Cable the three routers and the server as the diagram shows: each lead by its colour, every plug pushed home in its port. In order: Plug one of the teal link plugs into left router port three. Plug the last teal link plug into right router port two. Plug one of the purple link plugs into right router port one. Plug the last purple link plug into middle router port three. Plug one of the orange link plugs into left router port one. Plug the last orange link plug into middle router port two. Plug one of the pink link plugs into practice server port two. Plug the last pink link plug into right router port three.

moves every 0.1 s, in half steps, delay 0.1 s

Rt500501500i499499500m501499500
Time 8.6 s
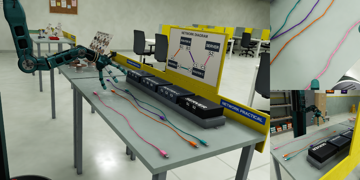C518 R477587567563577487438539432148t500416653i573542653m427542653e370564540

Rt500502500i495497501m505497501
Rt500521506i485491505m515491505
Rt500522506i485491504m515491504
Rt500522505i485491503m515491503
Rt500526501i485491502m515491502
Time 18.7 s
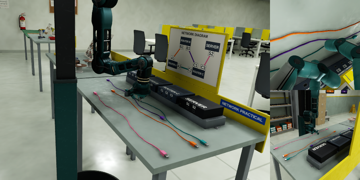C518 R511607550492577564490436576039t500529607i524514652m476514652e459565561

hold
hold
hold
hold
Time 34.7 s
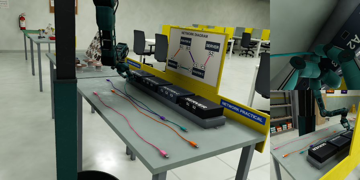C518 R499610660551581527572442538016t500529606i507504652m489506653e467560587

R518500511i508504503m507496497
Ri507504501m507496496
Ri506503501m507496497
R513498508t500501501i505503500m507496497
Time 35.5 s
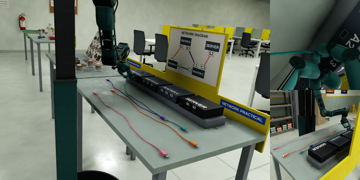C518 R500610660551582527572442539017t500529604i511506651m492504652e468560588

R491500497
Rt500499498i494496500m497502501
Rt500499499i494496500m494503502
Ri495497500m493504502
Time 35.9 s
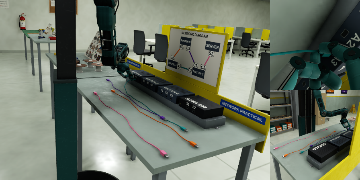C518 R500610660552581527572442538018t500529604i513508653m493504652e467561587

Rt500500501i495497498
Rm501499499
Rt500501502i506504500m494504499
Rt500501502i506504500
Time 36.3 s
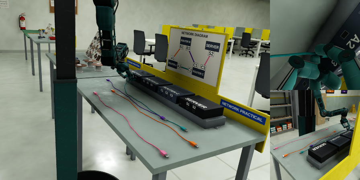C518 R499609660552581528572442538018t500529604i507504652m487507654e467561587

Ri506504500m494504499
Rt500499498i506504499m493504500
Ri507504499
R500500500i508505500
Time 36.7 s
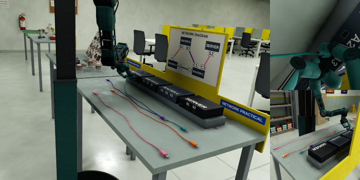C518 R499609660552581528572442538029t500529605i514508652m481511652e467561587

Ri507504501m498501500
hold
Rt500500501
Rt500501501
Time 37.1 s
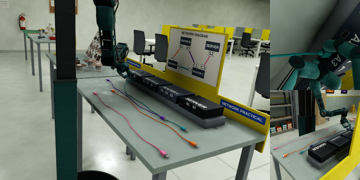C518 R499610660552581528572442538037t500528603i523513652m477513653e467561587

Rt500501502
Rt500501502
hold
R495492491501504497500t500500501
R486480477503510495500
R486476452504520492500
R498478425503528491500
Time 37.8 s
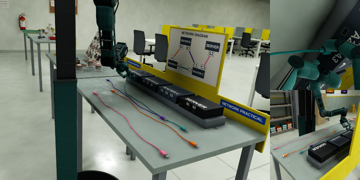C518 R498608658554580526572440535039t500530606i523513652m477514653e466561585

R513486405502532493500
R527494398503534495500
R537502397501534496500
R542506398499532496500
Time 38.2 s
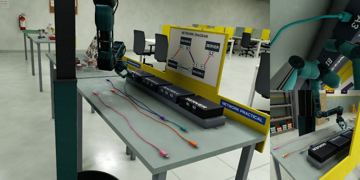C518 R500604640562577516575436518039t500529606i523513652m477514653e463564571

R542506398499530496500
R542506398499530498500
R542506399499530498500
R545506401499530498500
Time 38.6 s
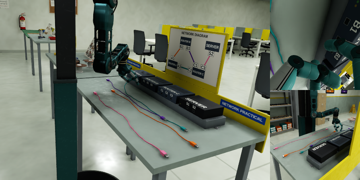C518 R509606618565576502576435501039t500529606i523513652m477514653e460565558

R547508400499530496500
R547508400499530498500
R548506402499528498500
R548506402499528498500
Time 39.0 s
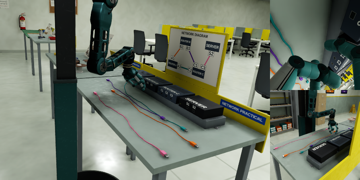C518 R518607597565575488574434485039t500530606i523513652m477514653e453564551

R547506400497528499500
R549506401497528499500
R551506401499528498500
R551504401499528498500
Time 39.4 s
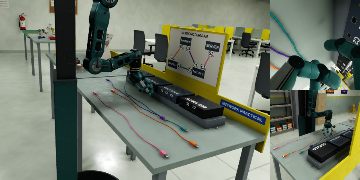C518 R528608576561575475570434471039t500529606i523513652m477514653e448564553

R549504401497528499500
R551504401498528501500
R551506401498528501500
R553504400500528500500
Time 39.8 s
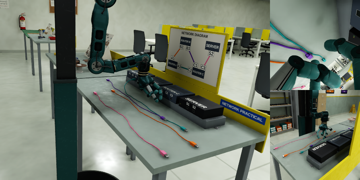C518 R538609555555575464562434458039t500530606i523513652m477514653e453565559

R553504400499528498500
R553504400497528499500
R552506403498528501500
R552506403498528501500
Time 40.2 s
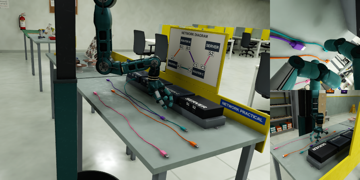C518 R548611534547575454553434446039t500529606i523513652m477514653e465565560

R548508408500528500500
R542510418500526500500
R532512439500524500500
R521512461497518499500
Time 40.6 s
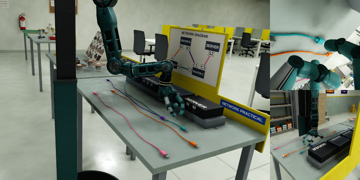C518 R558612515537575445541434437039t500530606i523513652m477514653e481562554

R511510482497512499500
hold
R502500499500502500500
hold
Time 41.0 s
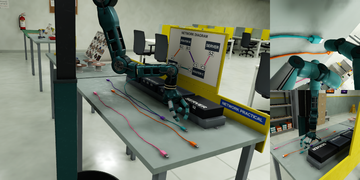C518 R561614510532574441535433434039t500529606i523513652m477514653e486561552

hold
R506514492
R511526484
R515534480500502500500
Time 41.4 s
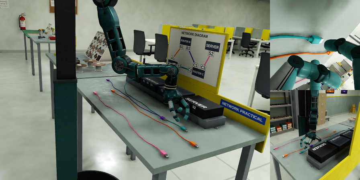C518 R561615509531574441535433434039t500529606i523513652m477514653e487561552

R513534483
R508530491
R503522497
R500512500
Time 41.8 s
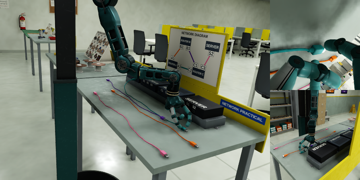C518 R564622506531574441534433434039t500530606i523513652m477514653e490559550

hold
hold
Ri494496501m507496501
R500500500m506496501
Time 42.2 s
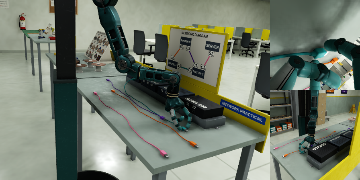C518 R564624506531574441534433434038t500529606i523513652m477513653e491559550

Ri494496501m506496501
Ri494496501m506496501
Ri494496500m506496500
Ri493496499m506496500
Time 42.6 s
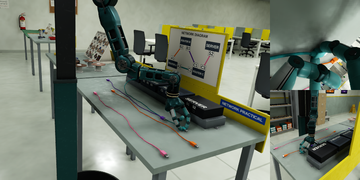C518 R564623506531574441534433434028t500530606i516509654m483510655e490559550

Ri493496499m506496500
Ri493496500m507496499
Ri493496499m508496498
Ri491495498
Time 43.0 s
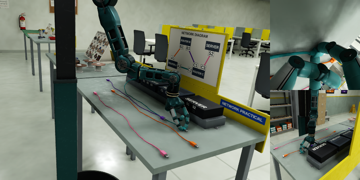C518 R564623506531574441534433434024t500529606i512507655m485509657e490559550

Ri492495497
hold
R500504500m508495497
R495492504501492502500
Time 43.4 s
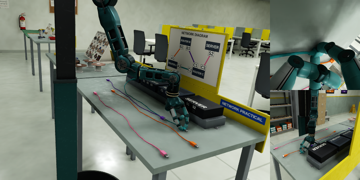C518 R564623506531574441534433434024t500530606i512507656m485509657e490559550

R491480511501482502500
R487472523500472500500
R479472539500464500500
R476478548500460500500
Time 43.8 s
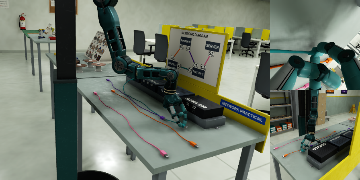C518 R562619509539575446543433439024t500530606i512507656m485509657e486561551

R475484551500460500500
R475488552499460498500
R475490552499460498500
R475490552500460500500
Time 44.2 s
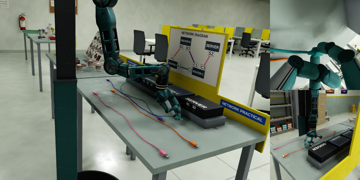C518 R557615520554574460559433455024t500529606i512507656m485509657e475564555

R475490552500460500500
R477490552500460500500
R477492552502460499500
R477492552502460499500
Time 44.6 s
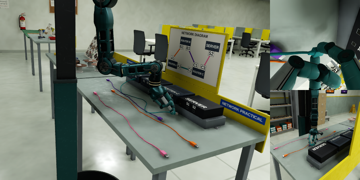C518 R552613532563574476569433473024t500530606i512507656m485509657e466565559

R477492550500460500500
R477492550500458500500
R479492551500458500500
R479490551500460500500
